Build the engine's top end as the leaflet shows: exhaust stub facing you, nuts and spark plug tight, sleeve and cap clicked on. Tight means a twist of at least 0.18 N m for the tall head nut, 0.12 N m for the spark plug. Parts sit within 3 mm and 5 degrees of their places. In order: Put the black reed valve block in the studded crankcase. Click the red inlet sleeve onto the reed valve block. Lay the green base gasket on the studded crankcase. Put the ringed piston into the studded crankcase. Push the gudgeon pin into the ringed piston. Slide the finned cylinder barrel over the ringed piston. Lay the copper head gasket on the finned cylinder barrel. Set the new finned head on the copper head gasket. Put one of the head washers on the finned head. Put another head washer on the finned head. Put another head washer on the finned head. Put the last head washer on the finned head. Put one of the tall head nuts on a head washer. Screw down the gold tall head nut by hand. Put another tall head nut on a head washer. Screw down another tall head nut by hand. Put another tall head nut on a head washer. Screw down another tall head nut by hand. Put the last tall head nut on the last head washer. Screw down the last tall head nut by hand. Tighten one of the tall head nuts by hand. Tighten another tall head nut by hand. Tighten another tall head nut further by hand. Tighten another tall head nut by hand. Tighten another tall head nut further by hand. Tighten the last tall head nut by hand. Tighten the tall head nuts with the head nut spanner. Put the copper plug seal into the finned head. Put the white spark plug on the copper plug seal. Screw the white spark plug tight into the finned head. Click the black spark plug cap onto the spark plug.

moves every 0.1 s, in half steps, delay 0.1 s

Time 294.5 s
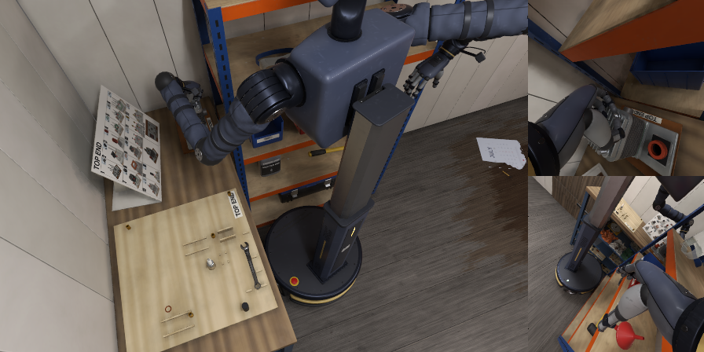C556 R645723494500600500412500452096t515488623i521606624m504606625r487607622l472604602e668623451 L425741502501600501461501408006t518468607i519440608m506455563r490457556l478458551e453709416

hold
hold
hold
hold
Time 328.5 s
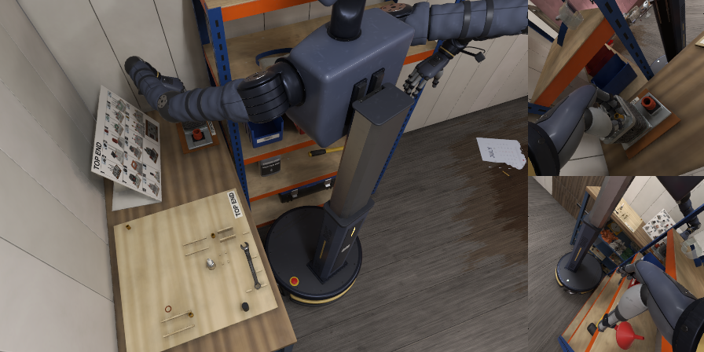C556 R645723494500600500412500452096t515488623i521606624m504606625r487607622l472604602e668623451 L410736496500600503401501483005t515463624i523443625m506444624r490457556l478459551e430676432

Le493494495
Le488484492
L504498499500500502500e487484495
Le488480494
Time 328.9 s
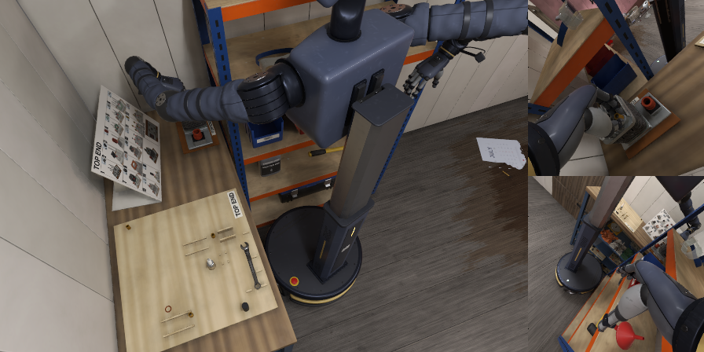C556 R645723494500600500412500452096t515488623i521606624m504606625r487607622l472604602e668624451 L410736496500600502401500483005t515463624i523443625m506444624r490457556l478459551e429675432

Le487478497
Le489482498
hold
hold
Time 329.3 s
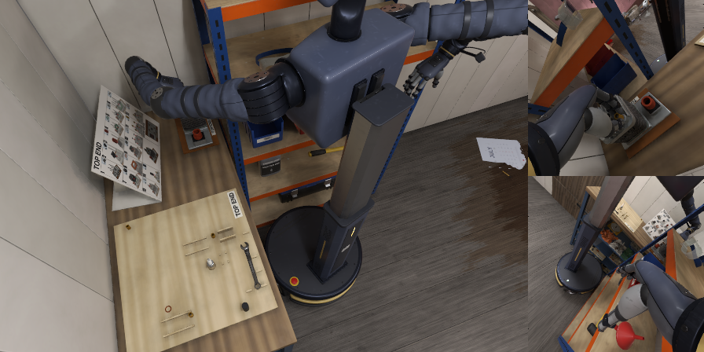C556 R645723494500600500412500452096t515488623i521606624m504606625r487607622l472604602e668623451 L410736496499600503401500483005t515463624i523443625m506444624r490457556l478459551e426670431

hold
L504500499t500492497i500503499m500502499
L504500499498498500500t500501500i500501500m500501500
Lt500501500i500498500m500498500
L504500499500490500500t500502500i500497500m500497500e491496488
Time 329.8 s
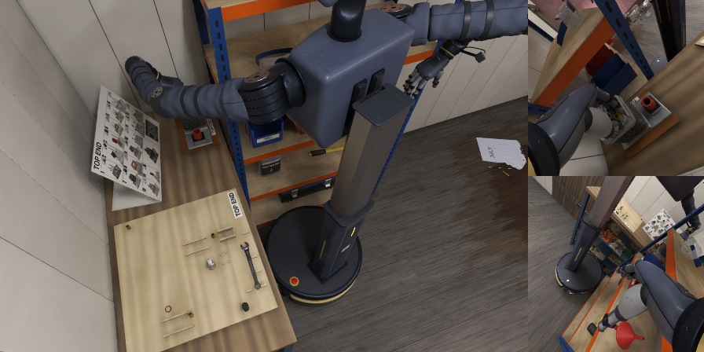C556 R645723494500600500412500452096t515488623i521606624m504606625r487607622l472604602e668623451 L410736496500600503402500483006t515465624i524443625m506444624r490457556l478459551e426670431

L502502500500454500500t500503500i500495500m500495500
L500502498500416498500t500507499i500492500m500492500r500501502l500501501
L499500496501396496500t500509500i500492501m500492501r500503503l501503503
L499498496503394497500t500506500m500494501r500502506l500502505e482498383
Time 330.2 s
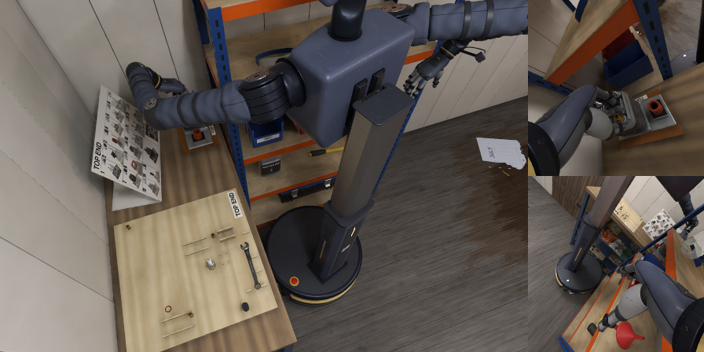C556 R645723494500600500412500452096t515488623i521606624m504606625r487607622l472604602e668623451 L410736496499600501412500452017t515470624i524438625m506438624r490457556l478459551e423671420

L500498498503404497500r500501504
L502500500502416498500i500498500m500498500r500500503l500500502
L502500502502424500500i500499500r500500502l501500502
L500500502502430500500r500500502
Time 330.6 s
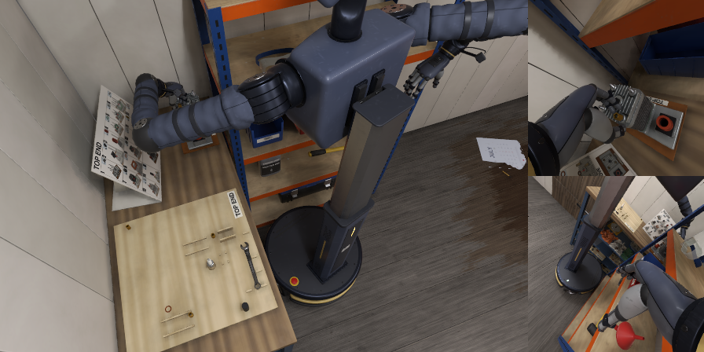C556 R645723494500600500412500452096t515488623i521606624m504606625r487607622l472604602e668623451 L410736496500600501472501404029t515476624i524432626m506432625r490460562l478461556e421670400

L500500500502434498500r500500502l501500502
L500500500502434498500r500500502l500500502
L502500500502432498500r500500502
L500498502502430498500l500500501
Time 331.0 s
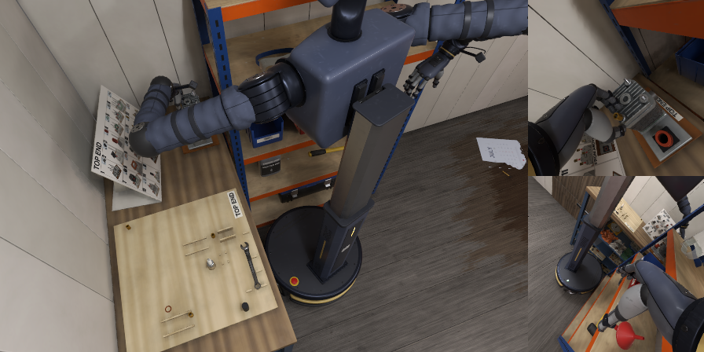C556 R645723494500600500412500452096t515488623i521606624m504606625r487607622l472604602e668623451 L411736496500600502522502402029t515476624i524431626m506431625r490460565l479461559e420668394

L500498502502428498500
L498500502500414500500
L498500500500400498500
L498500502502394498500
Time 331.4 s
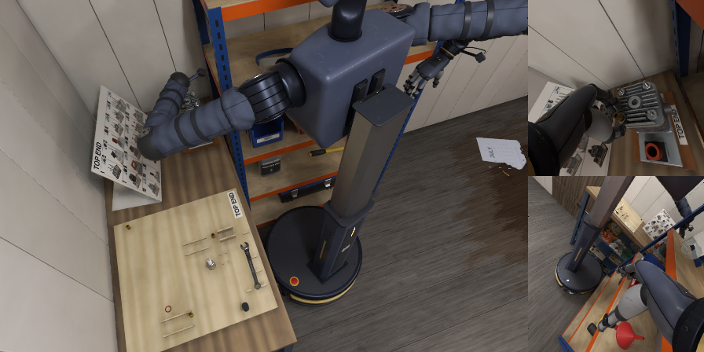C556 R645723494500600500412500452096t515488623i521606624m504606625r487607622l472604602e668623451 L411736496500600503573502432029t515476624i524431626m506431625r490460566l479461559e423674396

L498500502500392498500
L500500500498392498500
L502500500497398497500e535532593
L502500500498432498500
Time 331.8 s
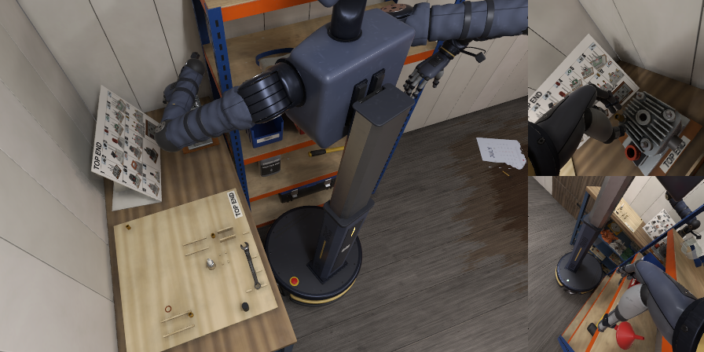C556 R645723494500600500412500452096t515488623i521606624m504606625r487607622l472604602e668623451 L410736496500600504600500505029t515476624i524431626m506431625r490460566l479461559e429685412

hold
hold
hold
hold
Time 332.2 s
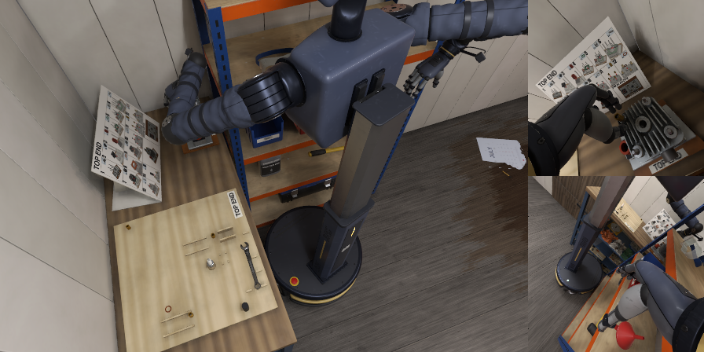C556 R645723494500600500412500452096t515488623i521606624m504606625r487607622l472604602e668623451 L410736496499600503597500525029t515476624i524431626m506431625r490460566l479461559e432687420

hold
L502502502t500496500i500506500m500504500
hold
L500500500500498500500t500496500i500506499m500504500
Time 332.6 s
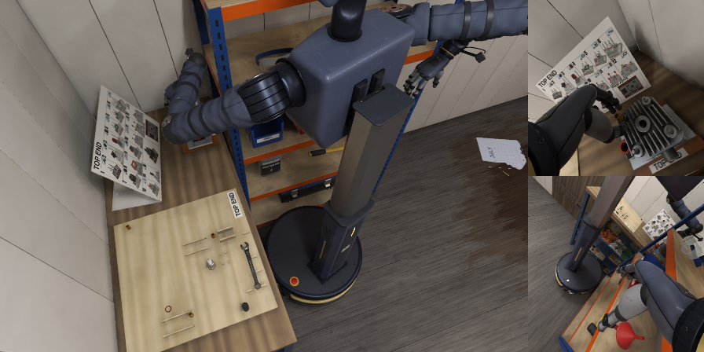C556 R645723494500600500412500452096t515488623i521606624m504606625r487607622l472604602e668623451 L411736496499600503597500525025t515474624i524435626m506433625r490460566l479461559e432687420

Lt500496500i500506499m500504500
Li500505500m500504500
Lt500497500m500504500
Lt500497500i500504500m500504500
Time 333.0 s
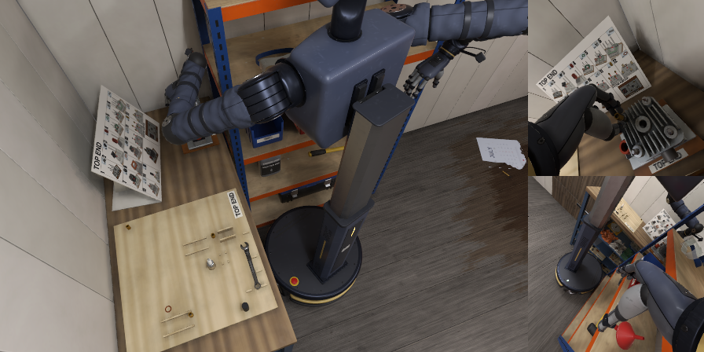C556 R645723494500600500412500452096t515488623i521606624m504606625r487607622l472604602e668623451 L410736496499600503597500525015t515469624i524441625m506438625r490460566l479461559e432687420

Lt500496500i500499500m500504500
Lt500496500m500504500
Lt500496500m500499500
Lt500499500i500502500m500501500
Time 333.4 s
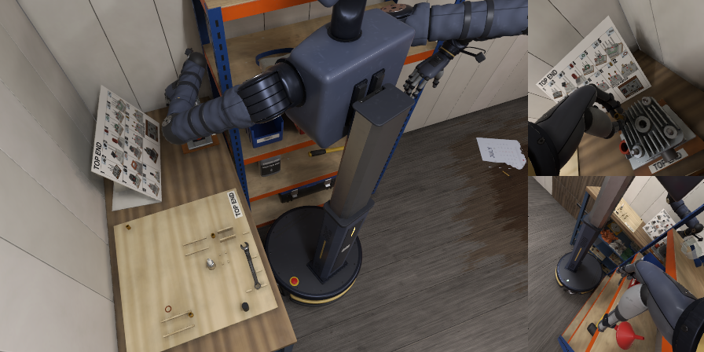C556 R645723494500600500412500452096t515488623i521606624m504606625r487607622l472604602e668623451 L410736496499600503597500525009t515465624i524440626m506442625r490460566l479461559e432687420

Lt500495498i499505499m500503498r500500499l500499499
Lt500494498m500505498r500500497l501500497
Li499504498l501500497
L500500498500522500500t501492497i499505498r500500497l501500497
L500500500500564502500t501490496m499504498r500500497l501500498
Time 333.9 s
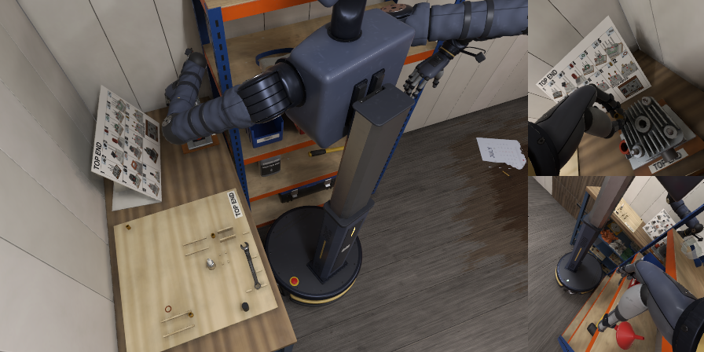C556 R645723494500600500412500452096t515488623i521606624m504606625r487607622l472604602e668623451 L410736496499600503597500525007t515464624i524443625m506443625r490460563l479461557e432687420

L500500500498596502500t501490497r500500497l500500498e465466418
L500500498498608502500t501490497i499505499m500505498r500500497l500500498
L498500498500610502500t500489496i499506498m500506498l500500498
L500500500500610502500t500487496i499507498r500499497l500499498
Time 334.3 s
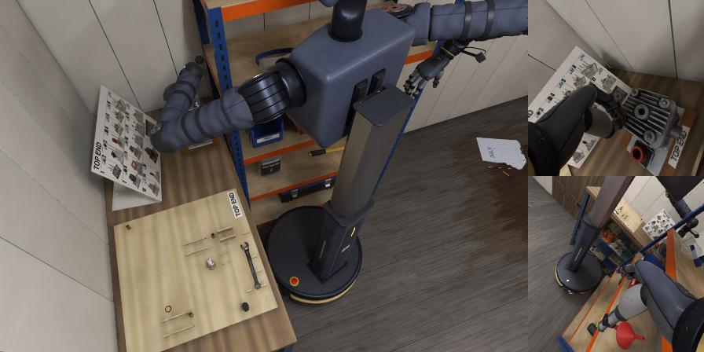C556 R645723494500600500412500452096t515488623i521606624m504606625r487607622l472604602e668623451 L411736496499600502593501464005t516463623i523443625m506444624r490460560l479461554e426681405

L500500500501602504500t500486495e475442452
L500500502500586502500t500486495i498507497m500507497l500499499
L500500502500572502500r499499499l500499499
L500500502500568502500
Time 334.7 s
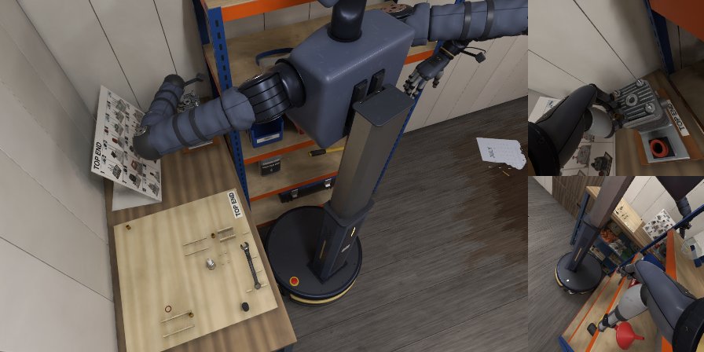C556 R645723494500600500412500452096t515488623i521606624m504606625r487607622l472604602e668624451 L410736496499600502544502410004t515463623i524444625m506444625r490459557l479460552e421670394

L500500502500566502500
L500500502500562502500i499507498r500498499l500499499
L500500502498562502500
L500500502498568502500
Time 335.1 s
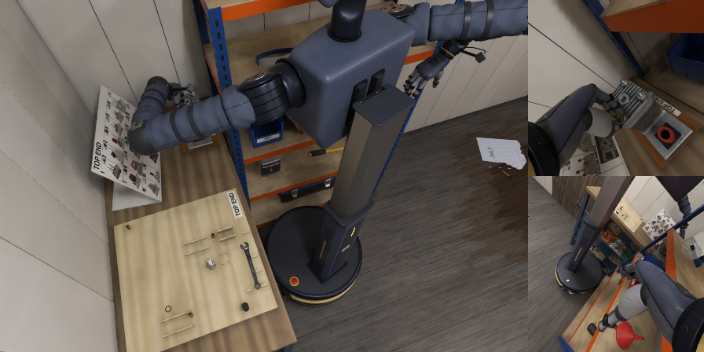C556 R645723494500600500412500452096t515488623i521606624m504606625r487607622l472604602e668623451 L410736496498600503497503400004t515463623i523444625m506444625r490458556l478459551e420666395

L500500502498574502500
L502500502500580500500
L502500502498592502500
L502500502498604502500
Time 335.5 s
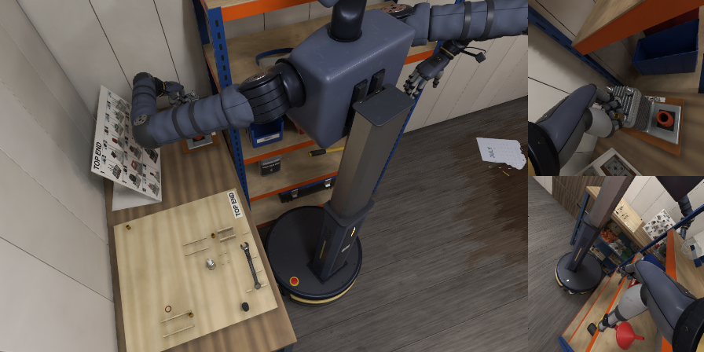C556 R645723494500600500412500452096t515488623i521606624m504606625r487607622l472604602e668623451 L410736496498600503446502416004t516463623i524444625m506444625r490457556l478458550e421669404

L502500502498608502500
L504500501497606503500
L504498501497570503500
hold
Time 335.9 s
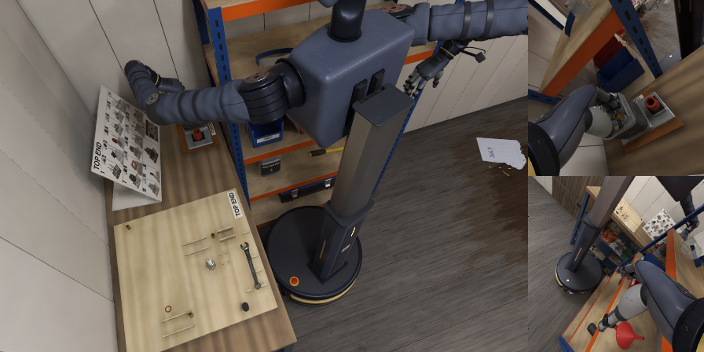C556 R645723494500600500412500452096t515488623i521606624m504606625r487607622l472604602e668623451 L410736496499600505403500478004t516463623i524444625m506445624r490457556l478458550e425670428

L504498499498506500500t498485495m500504498
hold
hold
L504500499498498500500t499488496i499505498m500504498
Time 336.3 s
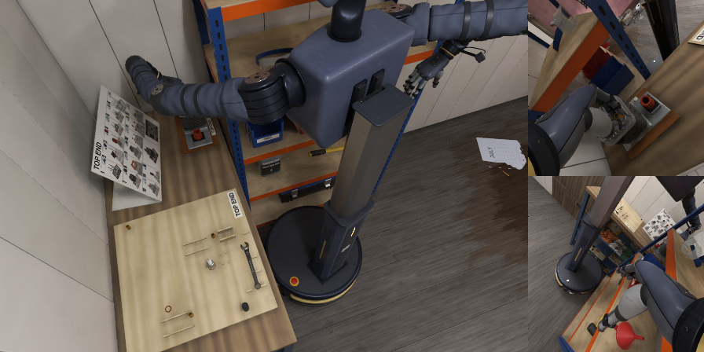C556 R645723494500600500412500452096t515488623i521606624m504606625r487607622l472604602e668623451 L410736496499600504401500489004t515463624i524445625m506445624r490457556l478458550e427669433

Lt500495498i499502499m500502499
L504500499498498500500t500501500i500499500m500499500
L504500499498490500500t500502500i500498500m500498500
L502502500500454498500t500503500i500497500m500497500e483506442
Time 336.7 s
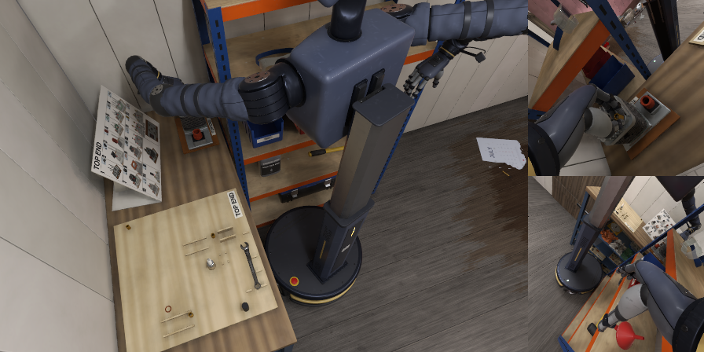C556 R645723494500600500412500452096t515488623i521606624m504606625r487607622l472604602e668623451 L410736496499600504401499488006t515465624i524444625m506444625r490457556l478458550e426669432

L500502498501414496500t500503500i500496500m500496500
L499500496501396496500t500509499i500489500m500489500r500501502l500501501
L499498496501392496500t500510500m500490501r500502506l501502505e480498384
L500498498503402495500t500505500r500501504l500502504
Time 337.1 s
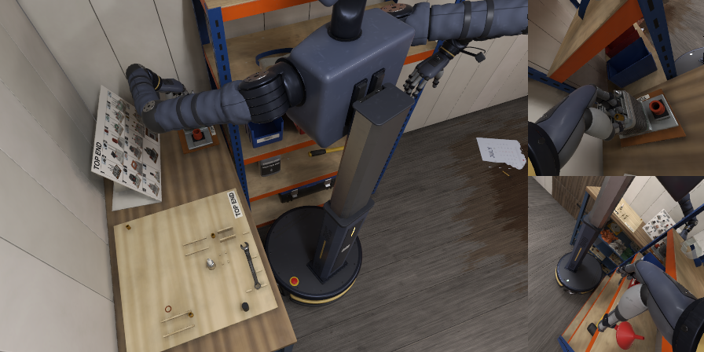C556 R645723494500600500412500452096t515488623i521606624m504606625r487607622l472604602e668623451 L410737496499600503420501440017t515471624i524438625m506438624r490457556l478458551e422671414

L502500498503412495500r500503504l501501506
L502500500502420498500r500502504
L500500502502428498500l501500504
L500500500502436498500r500500502l500500502
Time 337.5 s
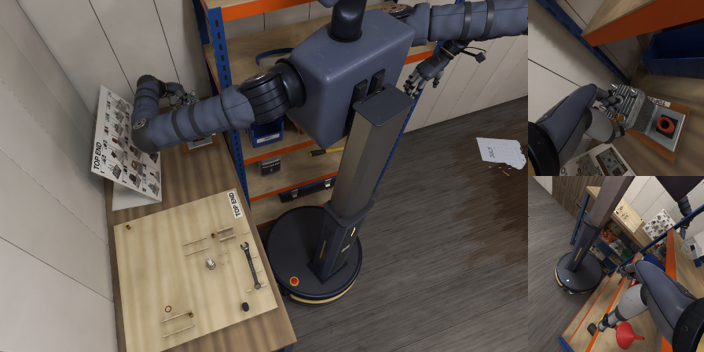C556 R645723494500600500412500452096t515488623i521606624m504606625r487607622l472604602e668624451 L410736496500600503469503405029t515476624i524431625m506432625r490460562l479461557e420668398

L500500498501438496500r500500502
L500498500501436496500
L500500500502434498500r500499501
L500500502502432498500
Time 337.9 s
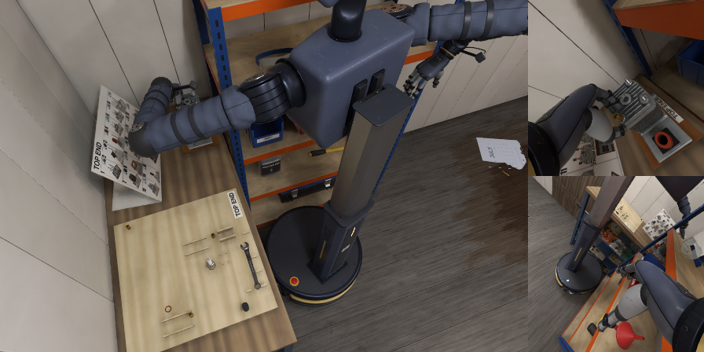C556 R645723494500600500412500452096t515488623i521606624m504606625r487607622l472604602e668623451 L411736496501600504524503403029t515476624i524431625m506432625r490461565l478461559e420667394

L500500502502420498500
L498500502499404496500
L498500500499392496500
L500500500501390496500
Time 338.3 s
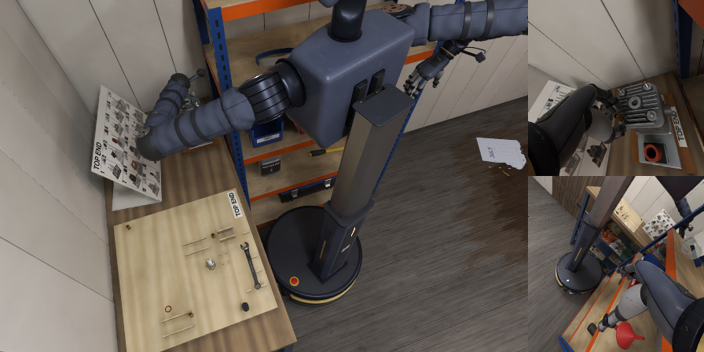C556 R645723494500600500412500452096t515488623i521606624m504606625r487607622l472604602e668623451 L411736496501600505574503433029t515476624i524431625m506432625r490460566l479461559e423675397

L500500500499390496500e530544588
L500502500499390496500
L502500500497418497500
L504502499498462498500
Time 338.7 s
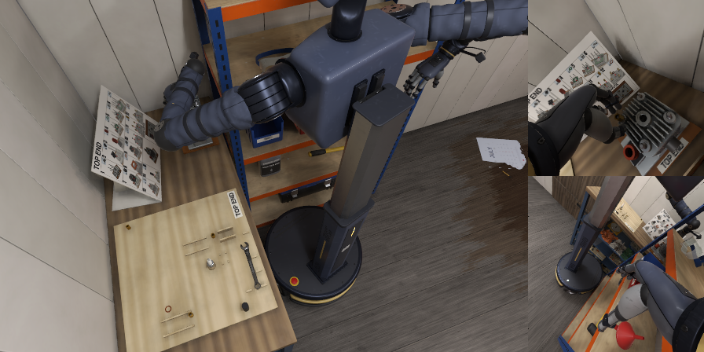C556 R645723494500600500412500452096t515488623i521606624m504606625r487607622l472604602e668624451 L410736496500600507600500509029t515476624i524431625m506432625r490460566l479461559e429685414

hold
hold
hold
L500500500
